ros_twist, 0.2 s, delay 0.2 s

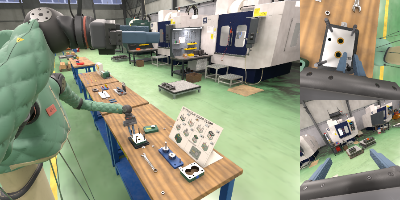R 599 -457 873, 100 3 -7, 2 -99 -11, 110. L 541 362 74, 12 -46 -88, -96 -27 1, 19. Base. Camera 539 -869 881, 12 91 -38, 99 -16 -5

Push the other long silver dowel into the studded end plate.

right_twist: {linear: {x: 0.000, y: 0.000, z: 0.000}, angular: {x: 0.00, y: 0.00, z: 0.00}}
right_gripper: {position: 0.110}
left_twist: {linear: {x: 0.000, y: -0.002, z: 0.035}, angular: {x: 0.00, y: 0.00, z: 0.00}}
left_gripper: {position: 0.015}
cmd_vel: {linear: {x: 0.000, y: 0.000}, angular: {z: 0.00}}
